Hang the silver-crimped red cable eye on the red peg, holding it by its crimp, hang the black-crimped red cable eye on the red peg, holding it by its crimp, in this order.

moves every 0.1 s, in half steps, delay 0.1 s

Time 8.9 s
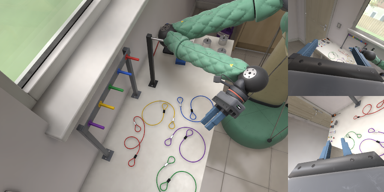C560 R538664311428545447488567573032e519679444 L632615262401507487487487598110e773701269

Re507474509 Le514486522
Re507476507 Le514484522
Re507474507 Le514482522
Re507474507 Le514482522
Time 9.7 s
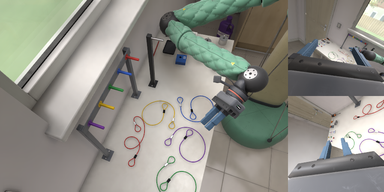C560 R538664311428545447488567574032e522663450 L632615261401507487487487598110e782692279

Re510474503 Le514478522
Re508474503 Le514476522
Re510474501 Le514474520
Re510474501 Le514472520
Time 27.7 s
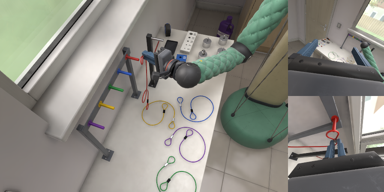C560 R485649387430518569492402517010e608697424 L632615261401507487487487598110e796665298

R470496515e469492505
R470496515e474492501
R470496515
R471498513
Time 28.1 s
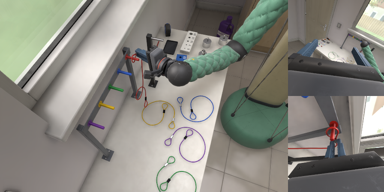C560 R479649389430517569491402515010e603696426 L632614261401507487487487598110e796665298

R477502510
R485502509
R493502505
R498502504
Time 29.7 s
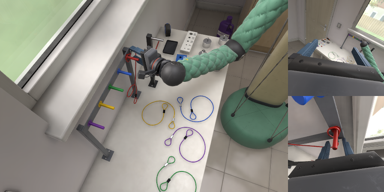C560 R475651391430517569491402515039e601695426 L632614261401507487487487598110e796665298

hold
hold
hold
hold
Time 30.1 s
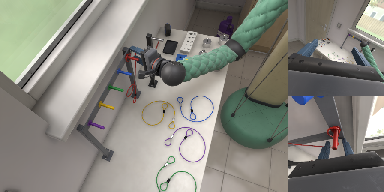C560 R475651391430517569491402515039e601695426 L632615261401507487487487598110e796666298

hold
hold
hold
hold
hold
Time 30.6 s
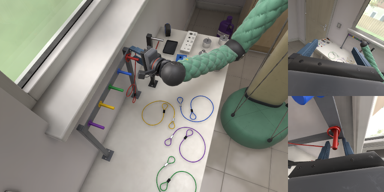C560 R475651391430517569491402515039e601695426 L632615261401507487487487598110e796665298

R508496501502498498500
R521496496505498494500
R535498489509496489500e510504501
R546498485516494484500e512504505
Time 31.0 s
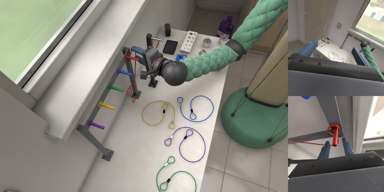C560 R477651390429517569488401512040e602696426 L632614262401507487487487598110e796665298

R550498481522492478500e516506506
R548498481525492476500e514504503
R542502484527490475500e509504507
R530506485527490473500e503502508
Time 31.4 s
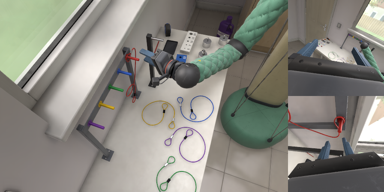C560 R488651385428517567470405492040e607697430 L632615261401507487487487598110e796665298

R522510486529490473500
R513512487527490475500
R509516491527490475500
R507518493529490473500
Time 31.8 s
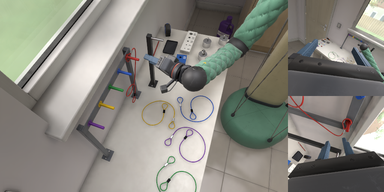C560 R491654383426518565455415473040e607698432 L632615261401507487487487598110e796666298

R505522494529490475500e488496515
R503526494527490475497e486496517
R501530494527490475500
R501532494527490475500
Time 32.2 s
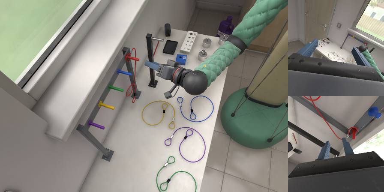C560 R492660380425519563442435451037e606697438 L632615261401507487487487598110e796666298

R501534494529488475500
R501534494529488475500
R501532494529488475500e486494517
R501530494528490477500e482494514
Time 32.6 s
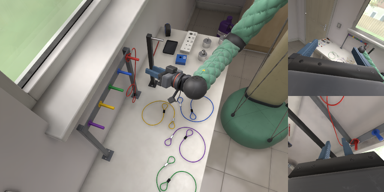C560 R492668379423519561437459434037e605697442 L632614261401507487487487598110e796666298

R498528496528490477497e485494513
R498530496529488475500e485494511
R498528496529488475500
R498528496528490477500
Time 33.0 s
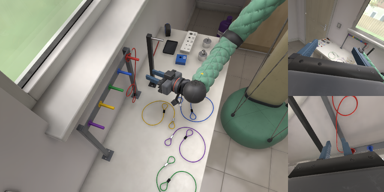C560 R491675378422520559438485423034e602695447 L632615261401507487487487598110e796665298

R496528496530490477500
R496528496530488477500
R494528497528488477500e478490514
R494528497530488477500e476490514
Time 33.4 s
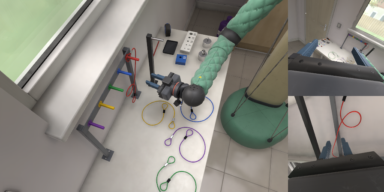C560 R490681376421520557444513418034e599694450 L632615261401507487487487598110e796665298

R496526498530488477500e477490510
R496526498530490477500e479492508
R494524497528490477500
R494524497528488479500
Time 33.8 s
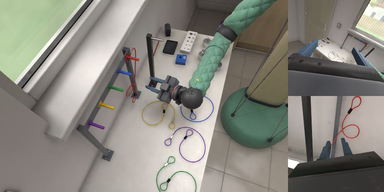C560 R488688375419521556455540420034e595692454 L632615262401507487487487598110e796666298

R494522497530488479500
R496522498530488477500
R496518500530488477500
R496518500530488479500e471486511
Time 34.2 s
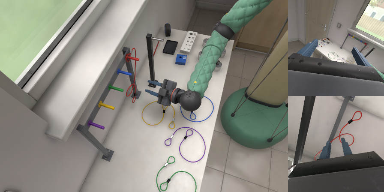C560 R487692375418522553469561427034e593691456 L632615261401507487487487598110e796665298

R496516500532488481500
R496516500532488479500
R496514500530488479500
R496514502530488479500
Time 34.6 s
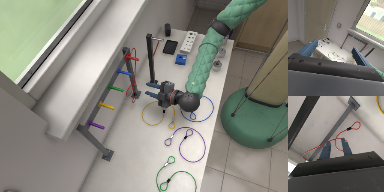C560 R486697374417522551485580442034e587688460 L632614262401507487487487598110e796666298

R494514501532488479500
R494514501532488481500
R494512501530488481500
R494512501532488481500
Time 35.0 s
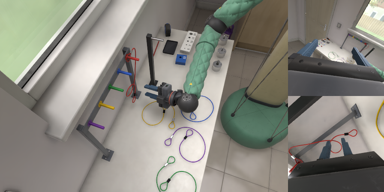C560 R484700375416522549502593462034e583685463 L632615262401507487487487598110e796666298

R494512499532488481500e468480503
R492510501532488481500
R492510501532488481500
R494508501532488481500
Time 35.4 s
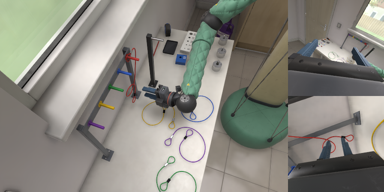C560 R482704374415522547518597486034e577680465 L632614262401507487487487598110e796665298

R496506502532488481500
R494506503532488481500
R494506501534488481500
R494504501534488481500
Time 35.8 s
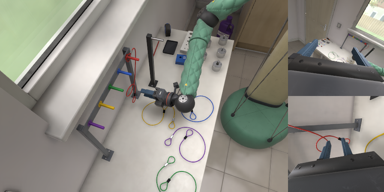C560 R480706375413523545533593515034e570675468 L632614262401507487487487598110e796665298

R496504502532488483500
R496504504532486483500
R494502503532486483500
R496502504534488483500
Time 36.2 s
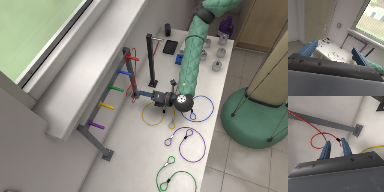C560 R478708375412524542541582540034e565671470 L632615262401507487487487598110e796665298

R496500502532490485500e468476497
R496500502530490485500
R494498503521492488500
R496500504515494491500
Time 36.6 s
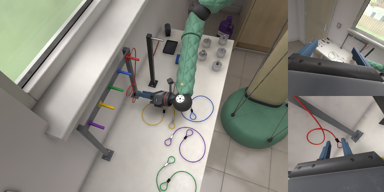C560 R477709375412524541545567559034e559666471 L632615262401507487487487598110e796665298

hold
R502496500502498498500
R504496500
hold
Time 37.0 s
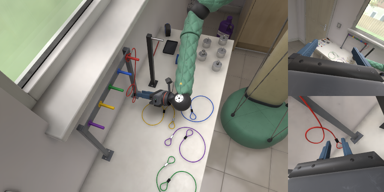C560 R476709375412524540546564562034e558665472 L632614262401507487487487598110e796665298

hold
hold
R504496500
R504494500
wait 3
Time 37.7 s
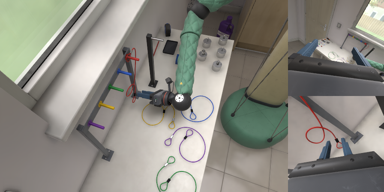C560 R477709375412525540546564562034e558665472 L632614262401507487487487598110e796665298

R500498502504498500500
R494500501508494499500
R487504505517488496500
R481506506521486492500
R479506508519488492500
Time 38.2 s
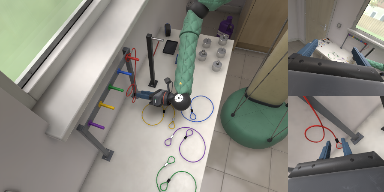C560 R474710376410523537543557570034e555662473 L632615262401507487487487598110e796665298

R481506506515490495500
R483504506
R485502505502498498500
R492500503
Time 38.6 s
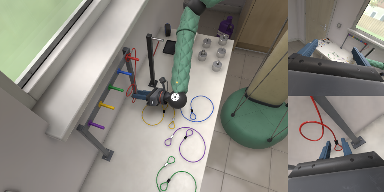C560 R470712377409523533540549577034e553659474 L632614262401507487487487598110e796665298

R496498504
R500498504
hold
R502496500500500500466
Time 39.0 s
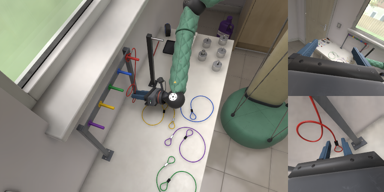C560 R469712377409523533541549577034e553659474 L632615262401507487487487598110e796665298

R502496500
hold
hold
hold
